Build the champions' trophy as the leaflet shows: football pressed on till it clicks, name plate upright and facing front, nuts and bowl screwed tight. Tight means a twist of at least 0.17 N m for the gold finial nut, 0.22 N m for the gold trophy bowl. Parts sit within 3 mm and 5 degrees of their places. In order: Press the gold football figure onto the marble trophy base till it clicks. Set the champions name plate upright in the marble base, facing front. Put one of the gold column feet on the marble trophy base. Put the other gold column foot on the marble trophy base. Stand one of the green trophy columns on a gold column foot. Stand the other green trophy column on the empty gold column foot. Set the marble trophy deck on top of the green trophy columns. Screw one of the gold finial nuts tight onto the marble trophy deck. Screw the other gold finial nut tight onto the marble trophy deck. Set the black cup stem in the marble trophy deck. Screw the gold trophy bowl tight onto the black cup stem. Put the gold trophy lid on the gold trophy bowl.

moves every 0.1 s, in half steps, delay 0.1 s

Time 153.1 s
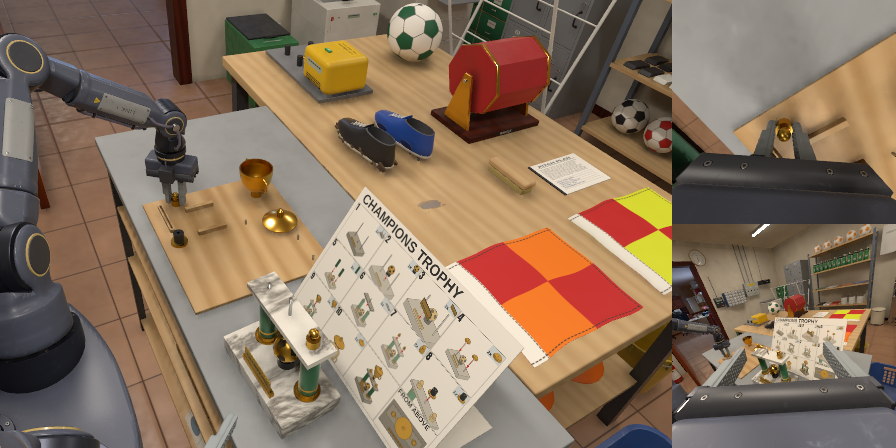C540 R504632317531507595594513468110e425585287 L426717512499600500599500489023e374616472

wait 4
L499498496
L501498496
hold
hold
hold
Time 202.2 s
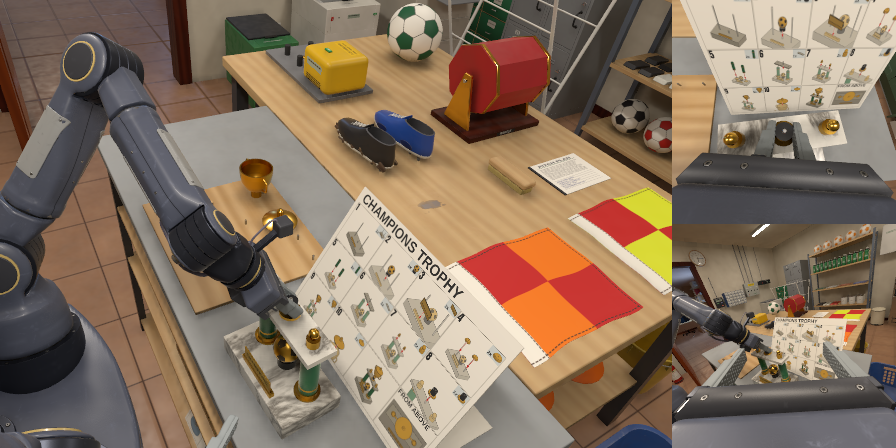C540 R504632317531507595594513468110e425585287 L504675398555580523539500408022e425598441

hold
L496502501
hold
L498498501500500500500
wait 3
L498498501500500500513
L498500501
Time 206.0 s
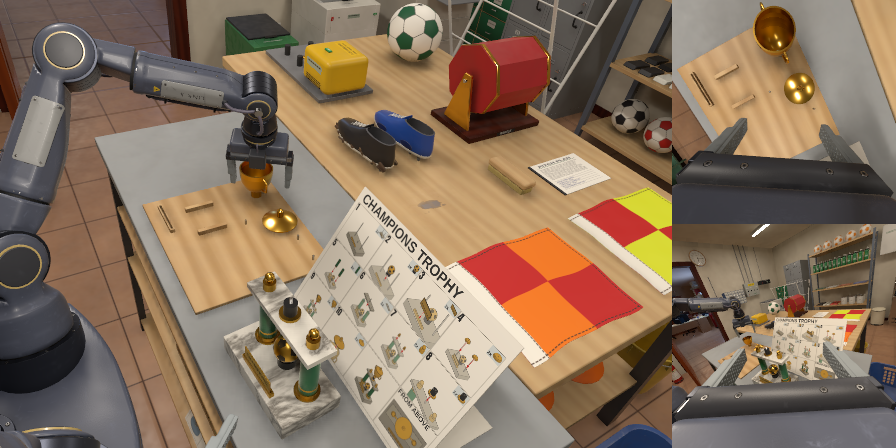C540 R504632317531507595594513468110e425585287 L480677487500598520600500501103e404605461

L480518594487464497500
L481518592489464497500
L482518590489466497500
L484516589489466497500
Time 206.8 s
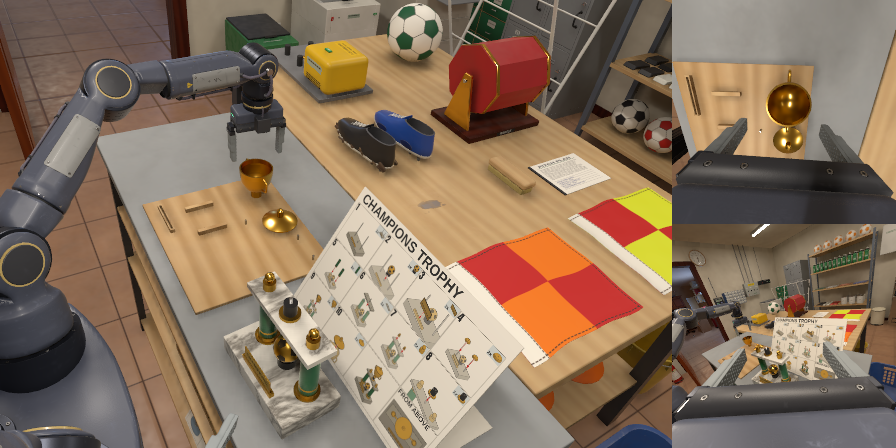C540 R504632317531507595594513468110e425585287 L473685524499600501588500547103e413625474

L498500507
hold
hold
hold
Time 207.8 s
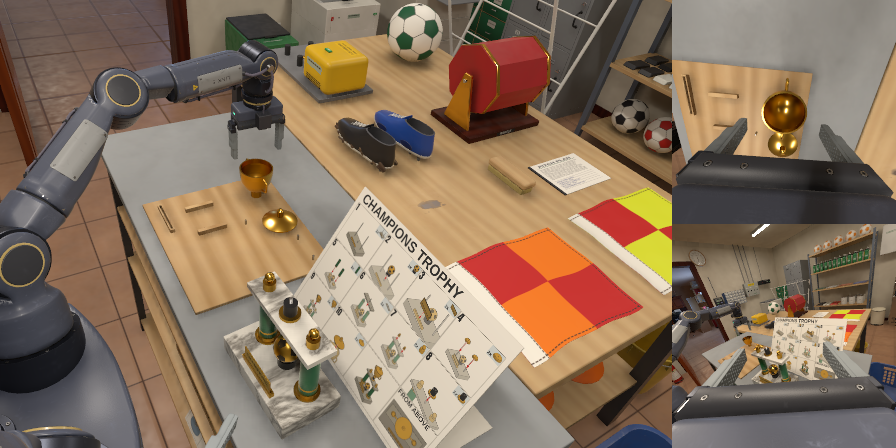C540 R504632317531507595594513468110e425585287 L473686527500600500586500551103e416628474

L498518501
L496536501
L496550501500502500500
L496550501
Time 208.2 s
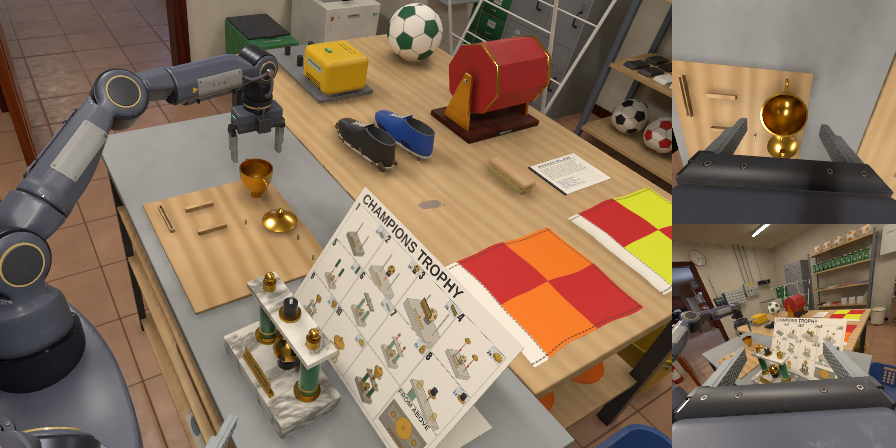C540 R504632317531507595594513468110e425585287 L473689527500600500586501551103e415629475

L498548499
L498538499500500500460
L498522499500500500460
L499508498500500500460
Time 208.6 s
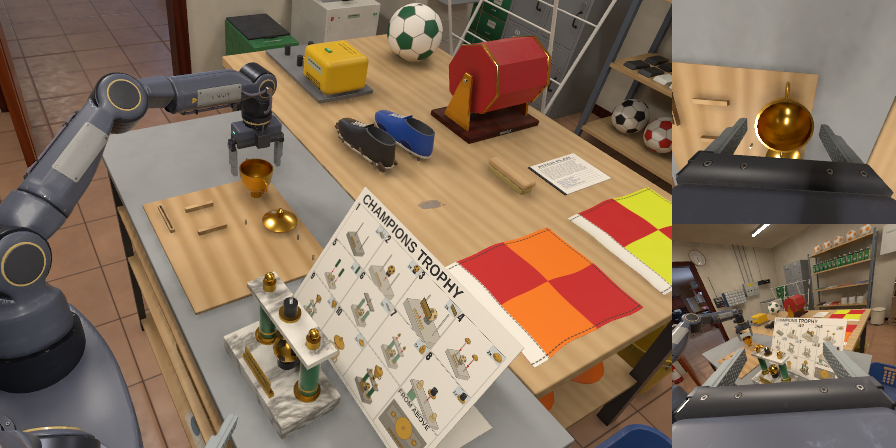C540 R504632317531507595594513468110e425585287 L473699527499600500586501550103e414632477

L499500498
hold
hold
hold
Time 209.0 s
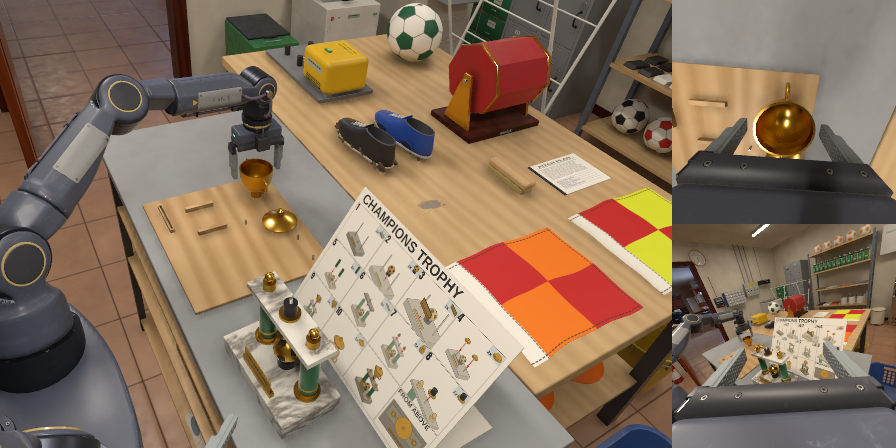C540 R504632317531507595594513468110e425585287 L473701527499600500586501550103e414633477

hold
L498498499502500499460
L498498499502500499490
L498498499500500500490
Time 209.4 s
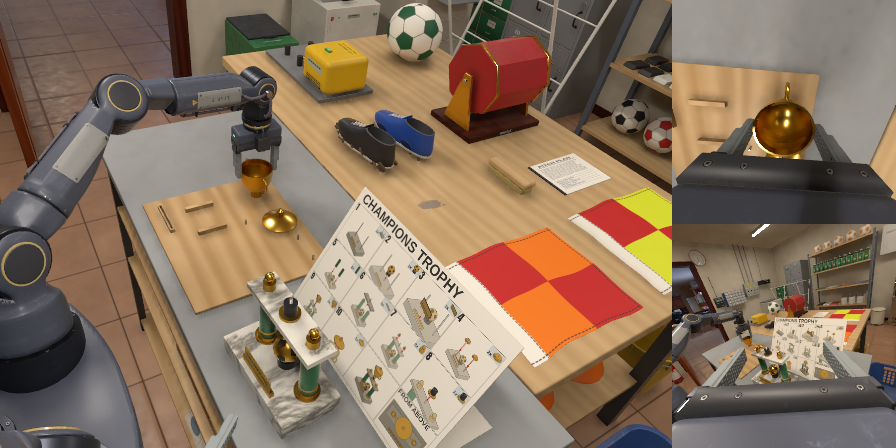C540 R504632317531507595594513468110e425585287 L473701527500600500586500550084e414633477

L498498501500500500490
hold
L499498498
hold
hold
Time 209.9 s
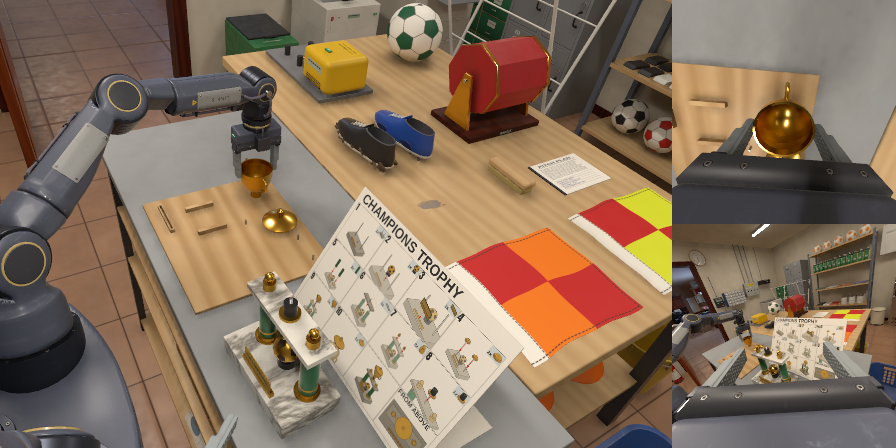C540 R504632317531507595594513468110e425585287 L473701528499600500586500550083e414633477

L499478498
L500456494
L505442472
L510440446
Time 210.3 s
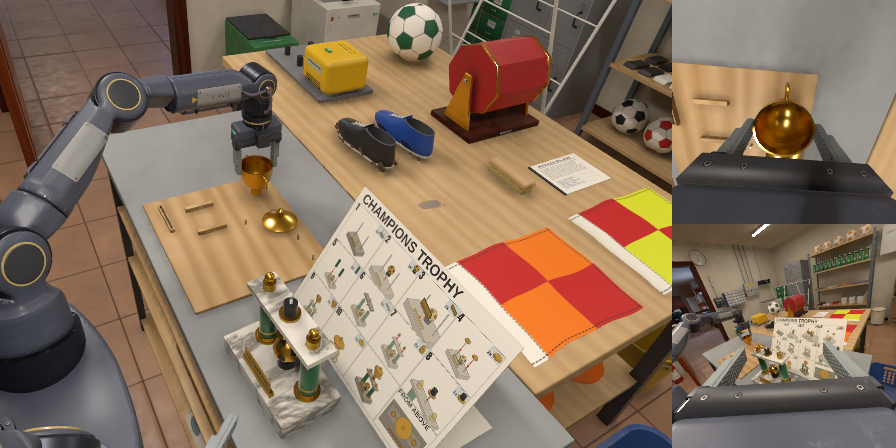C540 R504632317531507595594513468110e425585287 L473697527499600500586500550083e414631476

L516440419500498500500
L520440404
L520442397
L520444397
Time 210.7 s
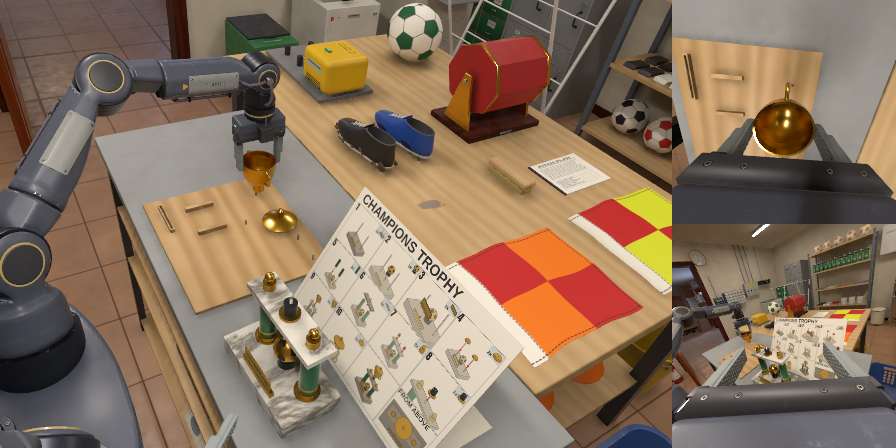C540 R504632317531507595594513468110e425585287 L476685513500600501586500551083e410619471

L520444397498498501500
L522442395
L520442397
L520444397
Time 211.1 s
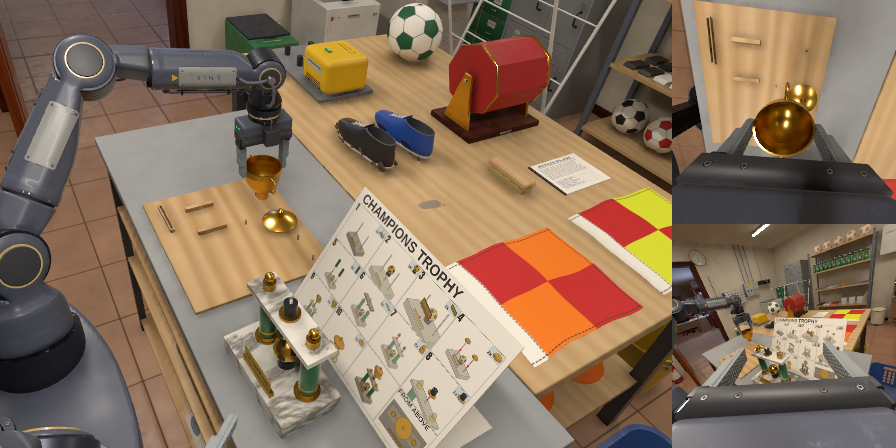C540 R504632317531507595594513468110e425585287 L481673491499600500585500552083e408609464

L522446395
L522450395500498500500
L523454392
L522458395
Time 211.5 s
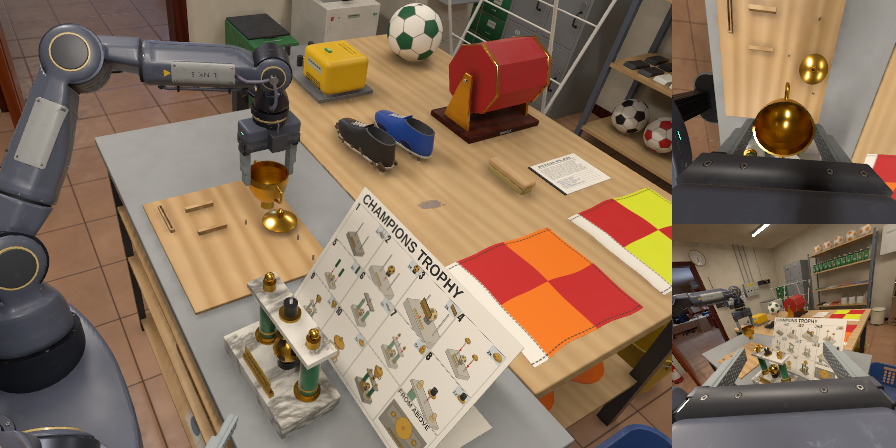C540 R504632317531507595594513468110e425585287 L486663469499600500585500552083e409602457

L521460393
L523462391498498501500
L522466389
L524470386
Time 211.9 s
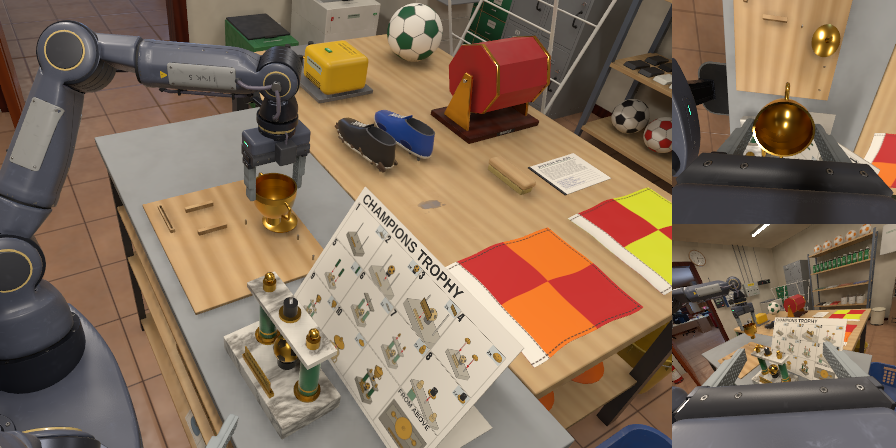C540 R504632317531507595594513468110e425585287 L491655448499600500585501553083e413598450

L522472389
L522472389499498498500e541500466
L520472389
L522472389
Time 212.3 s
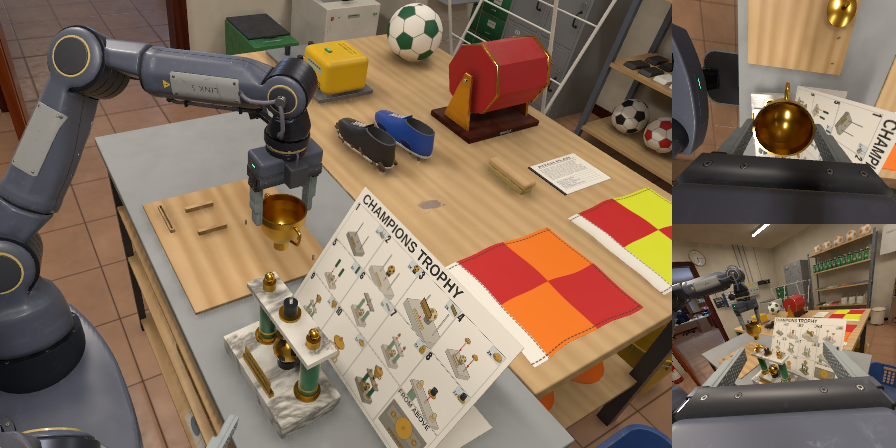C540 R504632317531507595594513468110e425585287 L496649424499600500584501554083e420597443

L521474393500500500500
L519480402
L512498429
L504516462
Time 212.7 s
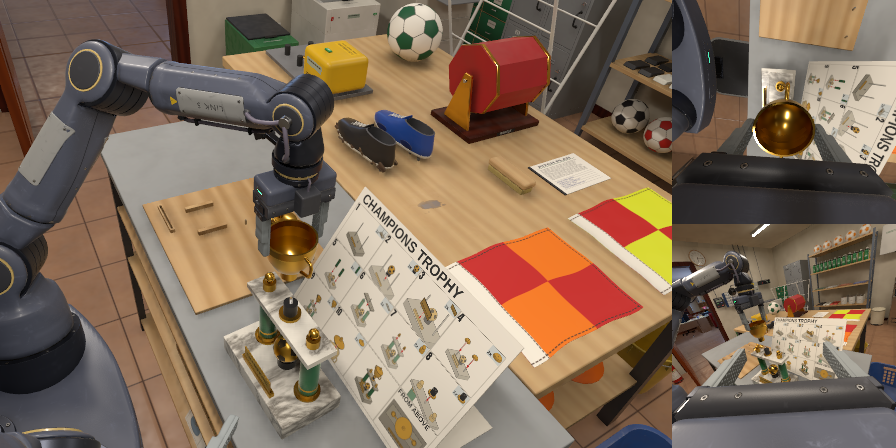C540 R504632317531507595594513468110e425585287 L501644402499600500584501555083e430598433

L500516485
hold
hold
hold
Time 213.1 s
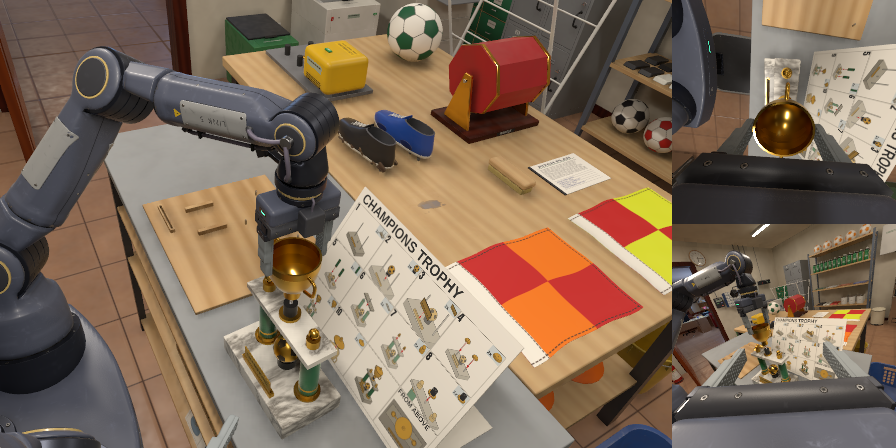C540 R504632317531507595594513468110e425585287 L502647396499600500584501555083e433598431

hold
L497498503500498500500
L495498503
hold
L494498502
hold
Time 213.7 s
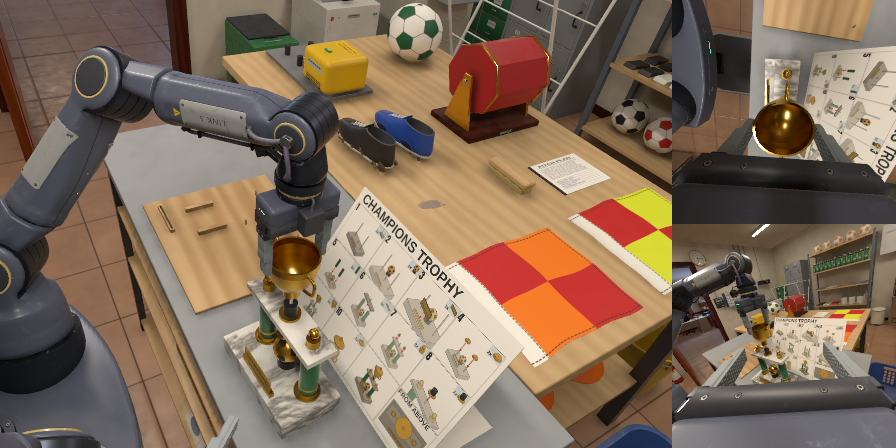C540 R504632317531507595594513468110e425585287 L502647397499600500583501555083e432598431

hold
L498506501500502500500
L498514501
L499518502500502500500
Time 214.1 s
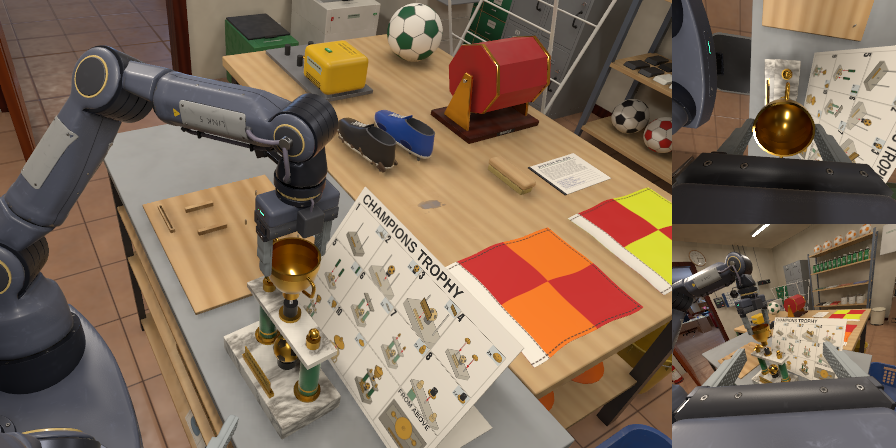C540 R504632317531507595594513468110e425585287 L501648397499600500584501555083e432598431

L498514501
L496514501
L496512501
L496506501
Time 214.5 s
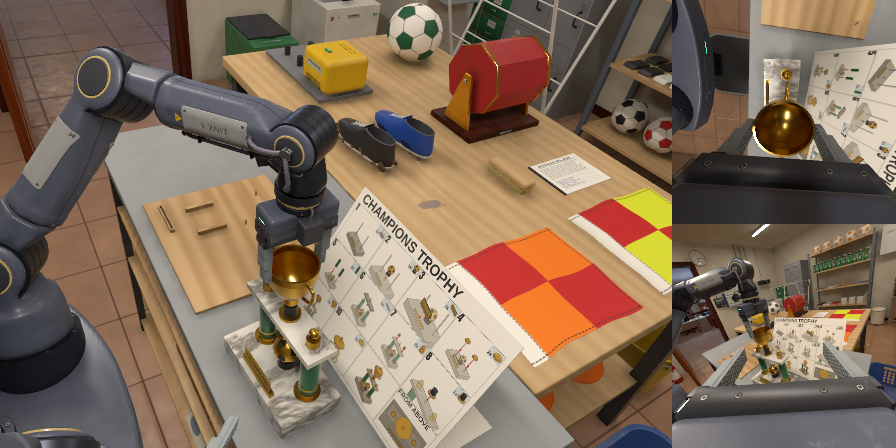C540 R504632317531507595594513468110e425585287 L502652397499600500584501554084e433599432

hold
hold
L498500501500550500500
L498498501500598500500
L498498499499622498500
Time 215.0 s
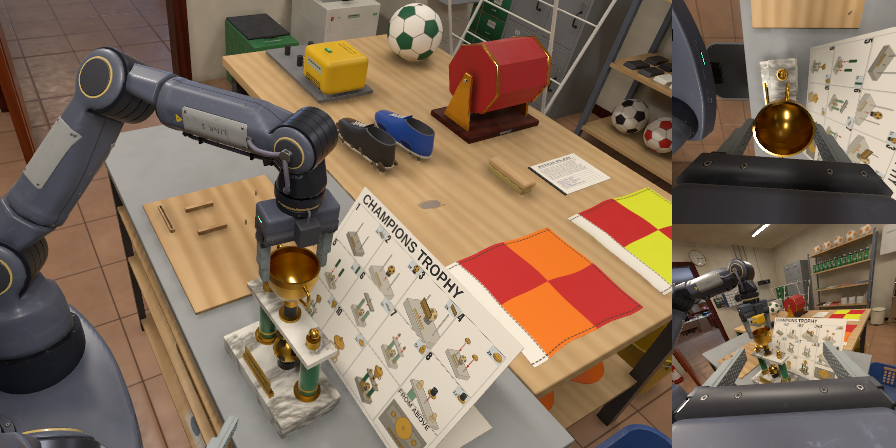C540 R504632317531507595594513468110e425585287 L502652397499600500594501533083e433599433

L498498499499622498500
L498498499500624500500e514522521
L497498497500624500500
L497498497498622501500
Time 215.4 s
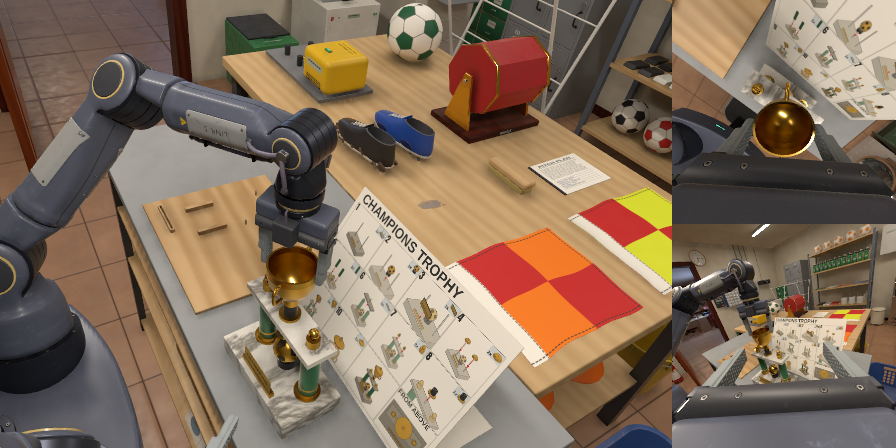C540 R504632317531507595594513468110e425585287 L502652397500600501585501448083e436603437

L495498497498622501500
L495498497498622501500
L495498497498622501500
L495498497498622501500e517528516
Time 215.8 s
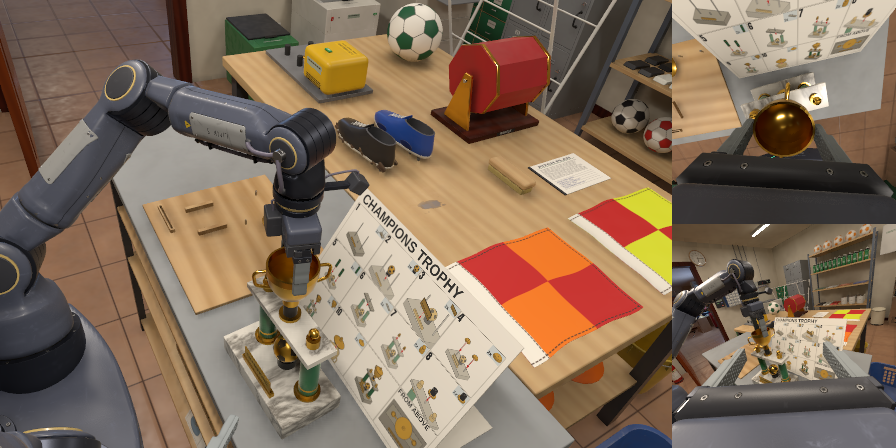C540 R504632317531507595594513468110e425585287 L502652397500600501514501401083e438607440

L493498498498624501500
L493498498498624501500e507514511
L493498498498624501500
L493498498500624500500e501502502
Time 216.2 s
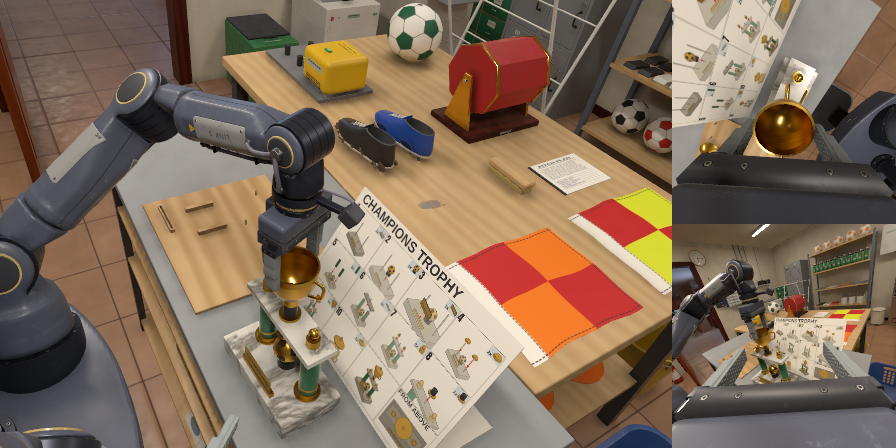C540 R504632317531507595594513468110e425585287 L502652397501600500432501427083e440612443

L491498498501624502500e500502500
L492498500501624502500e498498499
L492498500501622502500e501502502
L492498500501622502500e500500500
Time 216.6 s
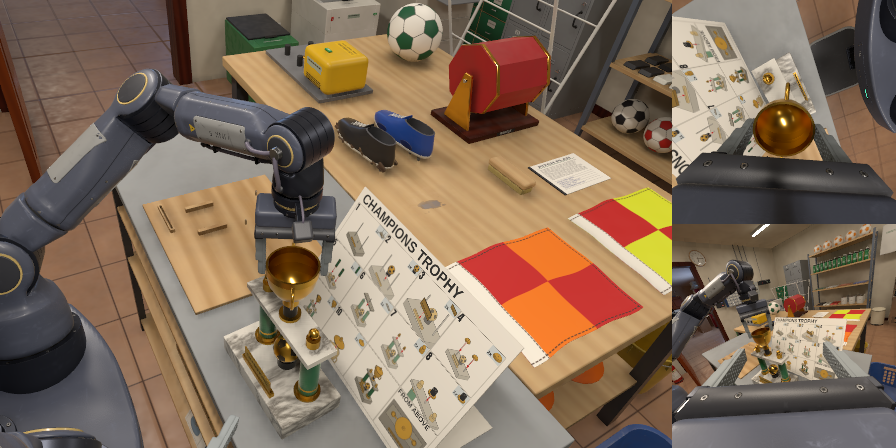C540 R504632317531507595594513468110e425585287 L502652397501600500400501507083e441612443

L492498500501622502500e502502499
L494498502501624502500e499498496
L494498502501624502500
L494498502501624502500e501498498
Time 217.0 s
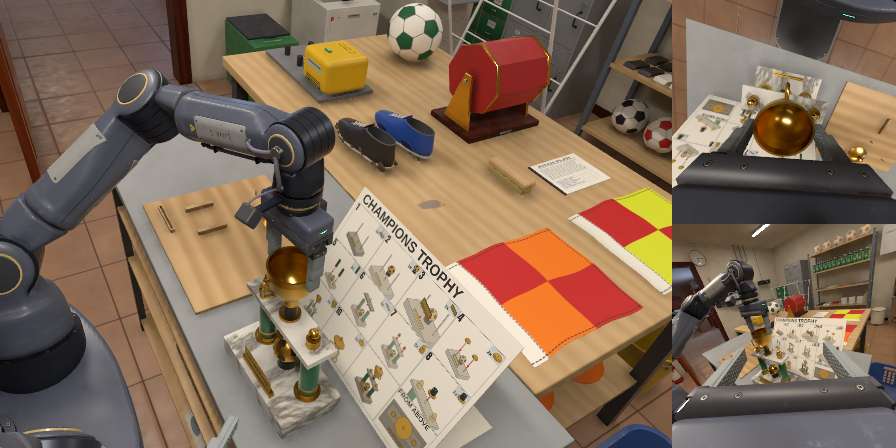C540 R504632317531507595594513468110e425585287 L502652397501600499443501582083e441612443

L494500502501622502513
L494500502501622502500
L496500501502614501500
L496500501502574499500
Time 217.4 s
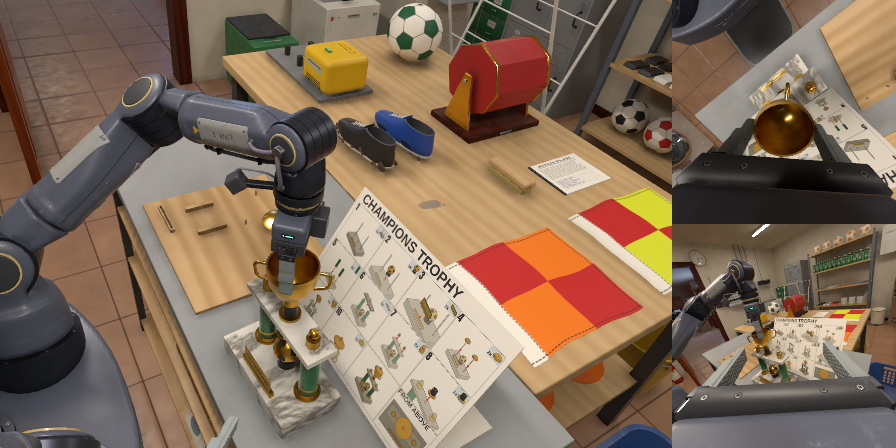C540 R504632317531507595594513468110e425585287 L502652397500600499527501596083e442614444

hold
hold
hold
hold
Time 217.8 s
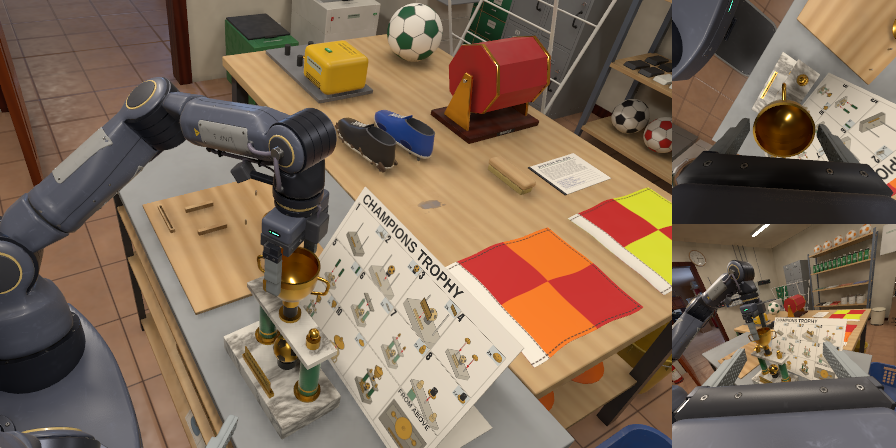C540 R504632317531507595594513468110e426585287 L501652397500600500547500588096e443616444

hold
L496492501500452500500
L496484501500402500500
L498480499500378500500
L498482499500376500500
